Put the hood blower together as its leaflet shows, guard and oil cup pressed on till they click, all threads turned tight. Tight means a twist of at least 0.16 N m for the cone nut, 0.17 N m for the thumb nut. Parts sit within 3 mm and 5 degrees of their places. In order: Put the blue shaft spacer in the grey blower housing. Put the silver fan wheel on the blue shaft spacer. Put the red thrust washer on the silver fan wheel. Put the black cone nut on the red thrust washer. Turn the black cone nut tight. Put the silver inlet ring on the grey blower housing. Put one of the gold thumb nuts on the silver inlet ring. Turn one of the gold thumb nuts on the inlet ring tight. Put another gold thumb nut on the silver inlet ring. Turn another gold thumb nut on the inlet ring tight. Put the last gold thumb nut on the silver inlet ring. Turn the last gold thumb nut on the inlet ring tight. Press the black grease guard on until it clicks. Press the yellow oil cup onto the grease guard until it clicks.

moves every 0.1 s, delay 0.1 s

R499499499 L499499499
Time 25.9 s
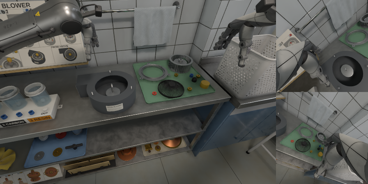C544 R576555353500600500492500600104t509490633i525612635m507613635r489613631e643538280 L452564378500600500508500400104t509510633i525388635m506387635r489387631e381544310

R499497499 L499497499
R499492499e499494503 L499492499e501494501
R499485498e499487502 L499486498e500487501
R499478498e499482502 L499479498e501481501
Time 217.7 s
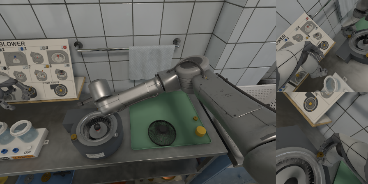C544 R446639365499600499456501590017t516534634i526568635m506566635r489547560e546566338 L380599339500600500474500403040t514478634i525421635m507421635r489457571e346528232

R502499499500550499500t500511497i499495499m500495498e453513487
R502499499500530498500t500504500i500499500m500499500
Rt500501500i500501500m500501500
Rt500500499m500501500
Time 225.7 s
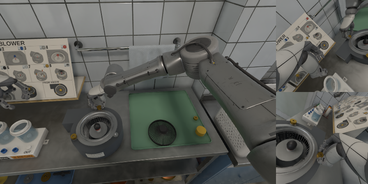C544 R446638366501600499401501512017t516533634i526567635m507566635r489545563e547551339 L380598339500600500474500403040t514478634i525421635m507421635r489457571e347528232

R502500498500526500500t501516495r500501498
R502500498501526501500t501516495i498493497
R502500498501533500500t501516495r499502499
R502500499500544500500t500515495e492530497
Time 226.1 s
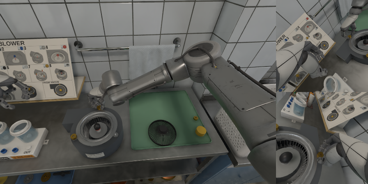C544 R446638365500600499414501550016t516534634i526568635m506566635r489546561e551555339 L380598339500600500474500403040t514478634i525421635m507421635r489457571e347528232

R501500499501552500500t500515496i499491498
R501499499501555499500t500515496e466521493
R501500499501555499500t500515495
R501500499501555499500t500516495i498492497e451515487
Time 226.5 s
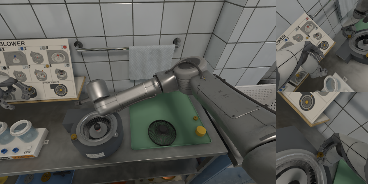C544 R446638366499600499474501597017t516533634i526567635m506566635r488547560e544566338 L380598339500600500474500403040t514478634i525421635m507421635r489457571e347528232

R502499499500543498500t500508498i499497499m500496499
R502499498500520498500t500501500i500501500m500501500
Rt500501500
Rt500500499i500501500m500501500
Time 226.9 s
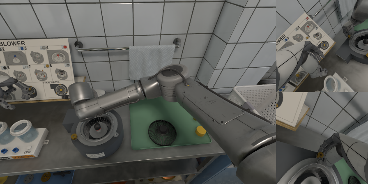C544 R447639365499600499522501597019t515532634i526568635m506567636r488547560e531571334 L380599339500600500474500403040t514478634i525421635m507421635r489457571e347528232

R502498499501487499500t500499500i500501500m500501500
R501498500500465500500i500501500m500502500e528488510
R501498500500450500500t499495500i500505500m500505500
R502497499500446501500t499494500i500504500m500506500r500498505
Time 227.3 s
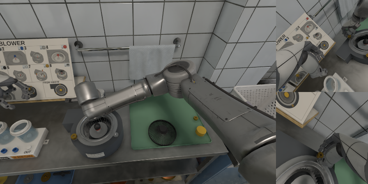C544 R447638365500600499498501600021t515531634i526569635m506568636r488547560e536568336 L380598339500600500474500403040t514478634i525421635m507421635r489457571e347528232

R503498499499445501500r500499505e537483507
R502499499499445501500i499501500r500499506
R501498499499452502500t500499500r501499505e511473504
R500497499499463502500t500501500r501499505
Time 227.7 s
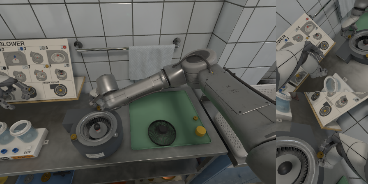C544 R446639365502600500426502567031t515526634i526573635m506574636r488546565e550561339 L380598339500600500474500403040t514478634i525421635m507421635r489457571e346528232

R500496500500472502500r500498504
R501497500500475501500
R502498501500475501500t500501500r500499501e481475497
R501498501500475501500e492508500
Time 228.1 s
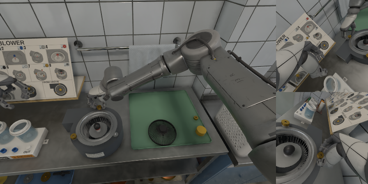C544 R446637366501600500402501520031t515527634i525574635m506574636r489543571e547547339 L380597339500600500474500403040t514478634i525421635m507421635r489457571e347528231

R500499498500475500500e501538501
R501500497499474500500e502548498
R502500498499472500500t500502500i500498500m500498500e493548495
R502500499500463499500t501505500i500495500m500495500
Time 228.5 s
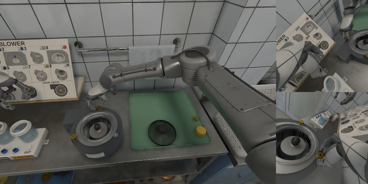C544 R446638366500600500402500482030t515528634i525574635m506574636r489543571e547558339 L380598339500600500474500403040t514478634i525421635m507421635r489457571e346528232

R501500499500456499500m500495500
R500499497499468500500t501504500i500495500m500494500
R501500497499487499500t501504500i500499500m500494500
Rt500499500i500501500m500494500
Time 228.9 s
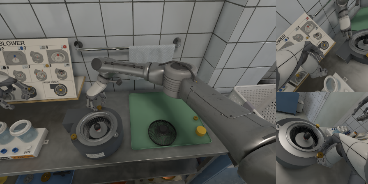C544 R446638365499600499422499437020t515531634i525568636m506567636r489543571e534569335 L380598339500600500474500403040t514478634i525421635m507421635r489457571e347528231

Rm500497500
R502500498501500500500t501507498i500495499m500496498
Rt501514496i499492498m500493496r500500497
Rt502519494i499490497m500491495
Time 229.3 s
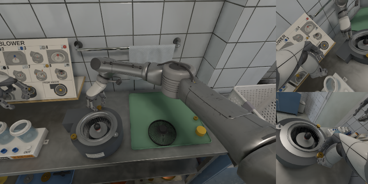C544 R446638365500600500423499436019t515532634i526568635m506566636r489543571e533569335 L380598339500600500474500403040t514478634i525421635m507421635r489457571e347528232

R502499499500503500500t502518495i499492498r500500497
R502499500500520499500t501517495r500500497
R502499500501540499500t501517495r500500497e538485511
R502499499501542500500t501516495r500500497e536472509
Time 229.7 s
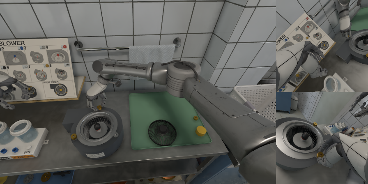C544 R446638366501600499416500446017t516533634i526567635m507565635r489543567e537569336 L380598339500600500474500403040t514478634i525421635m507421635r489457571e347528232

R503499499500534502500t501516495r500501497e520468506
R502499499500530501500t501516495r500501497
R501499499500529501500t501516495r500501497
R502499499501527501500t501516495e501482501
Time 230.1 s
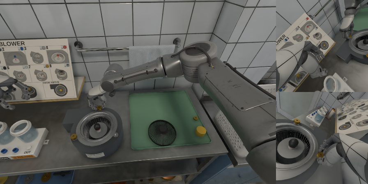C544 R446639366501600499400501505017t516533634i526567636m507566635r489544563e547555339 L380598339500600500474500403040t514478634i525421635m507421635r489457571e347528232

R502499498500526500500t501516495m499492497r500501498e504499500 Le499503502
R502499498500526500500t501516495i498491497
R502499498501527501500t501516495r500502499
R502499498501537500500t501516496e502532498
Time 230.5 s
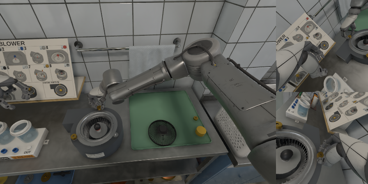C544 R446639365501600499410501543017t516534634i526567635m506566635r489545561e550553339 L380598339500600500474500403040t514478634i525421635m507421635r489457571e347528232

R502499499501548500500t501516496
R501499499501553500500t501515496e473523495
R501499499501555500500t501515495
R501499499501555499500t501515495
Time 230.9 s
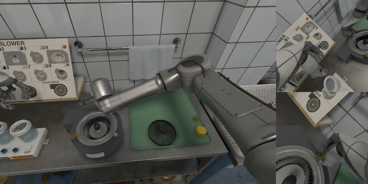C544 R446638365499600499460501592017t516534634i526567635m506566635r489547560e547565338 L380598339500600500474500403040t514478634i525421635m507421635r489457571e347528232

R502499499500554498500t501514496i499492498m500493498e450515486
R502499498500536498500t500506499i499497499m500497499
R502499498501514498500t500501500i500501500m500501500
R502499499501502499500t500499500
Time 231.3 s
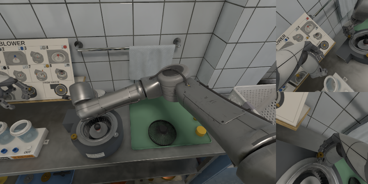C544 R447639365499600499522501598018t516533634i526568636m506566636r489547560e531571334 L380598339500600500474500403040t514478634i525421635m507421635r489457571e347528232

R502498499500498499500i500501500m500501500
R502498499500481500500t500499500i500501500m500501500
R501498500500459500500t500498500i500502500m500503500e533487511
R502498500500448500500t499495500i500505500m500507500r500499502
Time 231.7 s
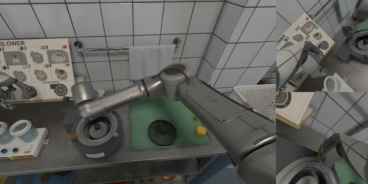C544 R447638365500600499502501600020t515532634i526569636m506567636r489547560e533571335 L380598339500600500474500403040t514478634i525421635m507421635r489457571e347528232

R502497499500446501500t499494500i500504500r500499505e540484509
R502498499499445501500t499494500r500499506
R501499499499445501500t500497500m501501500r500499506e521475505
R501498499499455502500t500501500r500499505
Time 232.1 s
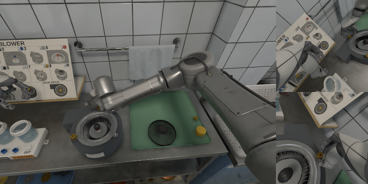C544 R446639365502600500428502570032t514526634i526574636m506574636r489545566e548563338 L380598339500600500474500403040t514478634i525421635m507421635r489457571e346528232

R501497499499467502500r500498504
R501497499499473502500r500499503
R501498500499474501500t500501500
R501498502500475501500r500500501e484487498
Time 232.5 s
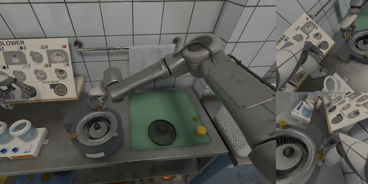C544 R447638365501600499403501526030t515527634i526574636m507574636r489544571e549550339 L380598339500600500474500403040t514478634i525421635m507421635r489457571e347528232

R499497500501475501500e498520500
R500499497500474500500e503545500
R502500498500474500500e498550498
R502499500500469500500t501503500i500496500m500496500
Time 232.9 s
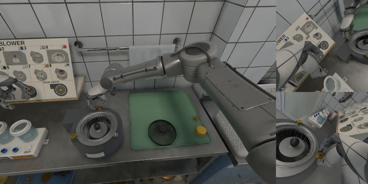C544 R446638365500600500401500488030t515527634i526574636m507574636r489544571e547555339 L380598339500600500474500403040t514478634i525421635m507421635r489457571e347528232

R501500499500459499500t501505500i500494500m500494500
R500500498499459500500m500494500
R500500497499476500500t501504500i499499500m500494500
R502500498500492499500t500501500m500494500
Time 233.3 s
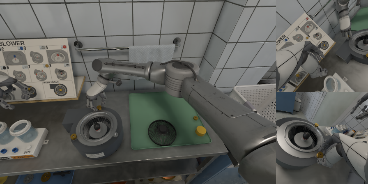C544 R446638365499600499421499439021t515531634i526569636m507568636r489544571e536568336 L380598339500600500474500403040t514478634i525421635m507421635r489457571e347528231

Rt500500499m500494500
Rt500504499i500497499m500497498
R502499499t501510497i500494498m499494496r500500498
Rt502517496i499491498m499491495r500500497
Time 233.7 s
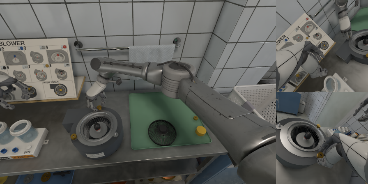C544 R446638365500600499423499436020t515531634i525568635m507566636r489544571e533569335 L380598339500600500474500403040t514478634i525421635m507421635r489457571e347528232

R502499499500508499500t502518495i499492498m499490496r500500497
R502499500501529499500t501512497i499494499m500493497r500500497
R502499500501543500500t501512497r500500497e541481511
R503499499500539501500t501513497i499493498m500492497r500500497e529471508
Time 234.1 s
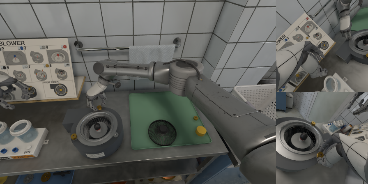C544 R446639366502600500412501452017t516533634i526567635m506565636r489544568e539568336 L380598339500600500474500403040t514478634i525421635m507421635r489457571e347528232

R502499499500532501500t501515496i498492497m500491496r500500497
R501499499501529501500t501516495i498491497m500490495r500501497
R502499499501528501500t501516495r500501497e499467501
R503499498500527501500t501516495m499491496r500501497
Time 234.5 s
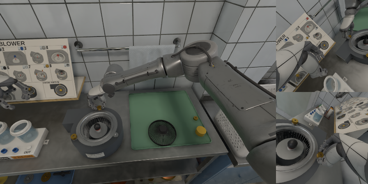C544 R446639366501600500400501508017t516533634i525567635m507565635r489544563e548554339 L380598339500600500474500403040t514478634i525421635m507421635r489457571e347528232

R502499498500526501500t501516495r500501498
R502499498500526501500t501516495
R502499498501531500500t501516495r500502499e505529499
R502499498501541500500t501515495
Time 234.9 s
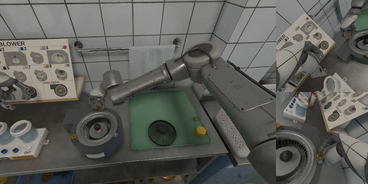C544 R446639365500600499412501547017t516534634i526568635m507566635r489546561e551555339 L380599339500600500474500403040t514478634i525421635m507421635r489457571e347528232

R502499498501551500500t501515496e482527496
R501499499501555500500t500515496
R501499499501555499500t500515496
R501499499501555499500t501516495e452515488
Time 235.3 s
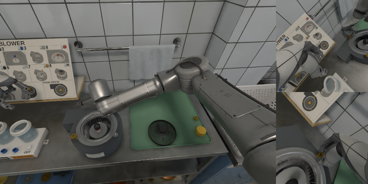C544 R447639365499600499459501591017t516533634i526567635m507566635r489547560e545566338 L380598339500600500474500403040t514478634i525421635m507421635r489457571e347528232

R502499498501548499500t500510497i499494498m500494497
R502498498501527498500t500503500i500499500m500499500
Rt500499500i500501500m500501500
Ri500501500
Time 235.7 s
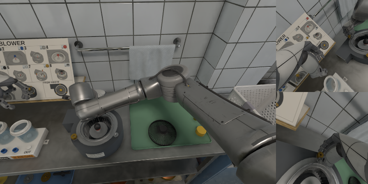C544 R447639365499600499521501598018t516532634i526568635m507566635r489547560e531572334 L380598339500600500474500403040t514478634i525421635m507421635r489457571e347528232

R502498499500493500500i500501500m500501500
R501498499500472500500t500499500i500501500m500501500e522490508
R501498500500454500500t499496500i500504500m500504500
R502498500500447500500t499494500i500505500m500507500r500498504e541486510
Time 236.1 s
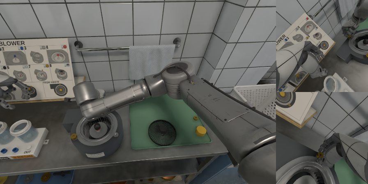C544 R447638365501600500494500600021t515532634i526570636m507568636r489547560e535569335 L380598339500600500474500403040t514478634i525421635m507421635r489457571e347528232

R502498499500445501500t499493500i500503500r500497507
R501498499499445502500t499494500i500501500r500497507e530480506
R501498499499448502500t500498500r500499506
R501497499499459502500t500502500r500500504
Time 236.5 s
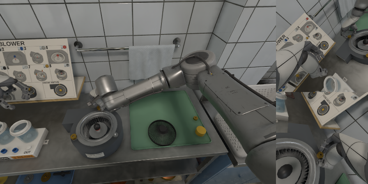C544 R446638365502600500424501564033t514525634i526574636m507574636r489544567e549562339 L380598339500600500474500403040t514478634i525421635m507421635r489457571e346528232

R501498499499470501500m500499500r500500503
R501498499499474501500
R501498501500474501500t500501500
R500497501500475501500e487499499
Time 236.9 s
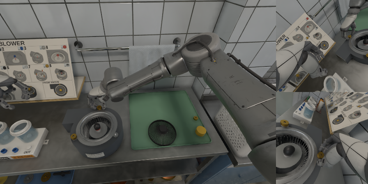C544 R446638365501600499402501522030t515527634i526574636m507574636r489544571e548549339 L380598339500600500474500403040t514478634i525421635m507421635r489457571e347528232

R499497498500475501500e502531500
R501499497500474500500e504549499
R503500499500473500500i500498500m500498500e496549496
R502501500500465499500t501504500i500495500m500494500
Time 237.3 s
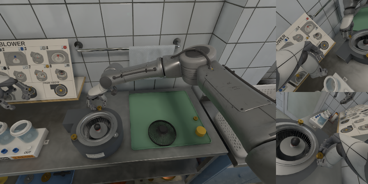C544 R446638366500600500401500484030t515527634i526574636m507573636r489544571e547557339 L380598339500600500474500403040t514478634i525421635m507421635r489457571e346528232

R500500499500456499500i500494500
R500500497499465500500t501504500i500494499m500494499
R501500497499484500500t501504500i500499499m500494499
Rt500499500m500494500
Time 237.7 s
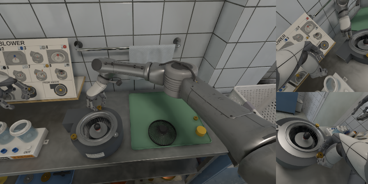C544 R446638365499600499422499438020t515531634i526568635m507567635r489544571e535569335 L380598339500600500474500403040t514478634i525421635m507421635r489457571e347528231

R503499499500499499500t500501500i499500500m500499500
Rt501508498i499496500m500497498r500500499
Rt501514496i499493498m500494496r500500497
R502500499501501499500t501517495i499491498m500491496
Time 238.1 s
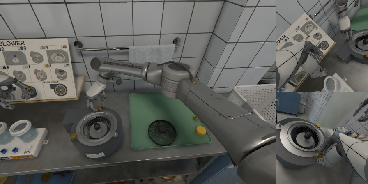C544 R446638365499600499423499436020t515531634i525568635m507566636r489544571e532569335 L380598339500600500474500403040t514478634i525421635m507421635r489457571e347528232

R502499499501516499500t501516495r500500497
R502499500501537499500t501516496i499492498r500500497e541489509
R503499499500543500500t501516495r500500497e538475510
R503499499500536502500t501516495r500500497
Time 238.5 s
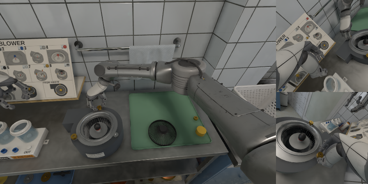C544 R446639366502600500406502466017t516533634i526567635m507566635r489544566e541567337 L380598339500600500474500403040t514478634i525421635m507421635r489457571e347528232

R502499499500531501500t501515495m499491496r500501497e511470504
R502499499501529501500t501515495r500501497e501464502 Le499502503
R502499498501528501500t501515495i498491497r500501497
R503499497500526501500t501516495m499493497r500501498e505498501
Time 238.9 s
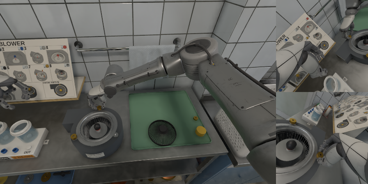C544 R446639366501600500401501513017t516533634i526567635m507565635r489545562e547552339 L380598339500600500474500403040t514478634i525421635m507421635r489457571e347528232

R502500497500526501500t501515496
R502499497500527501500t501515496m500492497r500502499e508525500
R502499497500535500500t501515496
R501500498500546500500t501515496
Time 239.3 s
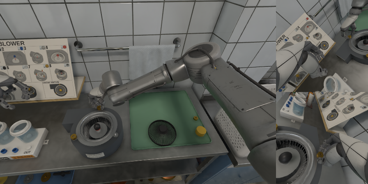C544 R446639365500600499411501546017t516533634i526567635m506565635r489546561e551556339 L380598339500600500474500403040t514478634i525421635m507421635r489457571e347528231

R501499498501553500500t501514496e476526495
R501499498501555500500t501515496
R501499498501555499500t501515496e456517490
R501499498501555499500t501515495m500493497
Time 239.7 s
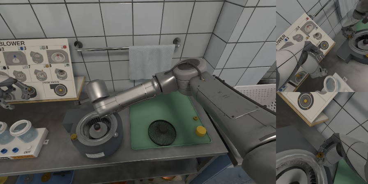C544 R447639366499600499476501597017t516533634i526567635m507565635r489547560e544567337 L380598339500600500474500403040t514478634i525421635m507421635r489457571e347528232

R501499498501541499500t500507498i499496499m500497499e460511488
Rt500501500i500501500m500501500
Rt500500499
Rt500499500i500501500m500501500
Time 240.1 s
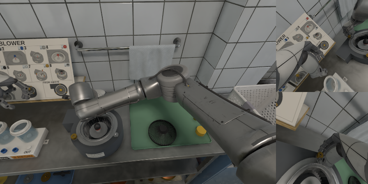C544 R447639365499600499522501598018t515532634i526567635m507566635r489547560e531571334 L380598339500600500474500403040t514478634i525421635m507421635r489457571e347528232

R501498499500485500500i500501500m500501500
R500498499500463500500t500498500i500502500m500502500e529488510
R501498499500450500500t499495500i500505500m500505500r500499501
R503497499500446501500t499493500m500508499r500498505
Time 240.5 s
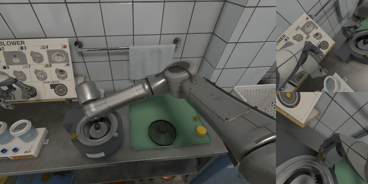C544 R447638365501600499486501599021t515532634i526570635m507568636r489547560e536569336 L380598339500600500474500403040t514478634i525421635m507421635r489457571e347528232

R503498499500445501500t499492501r500497507e537483507
R501499499499445501500m500502500r500497507
R500498499499452502500t500499501r500499506
R500497499499464502500t500503500e499472502
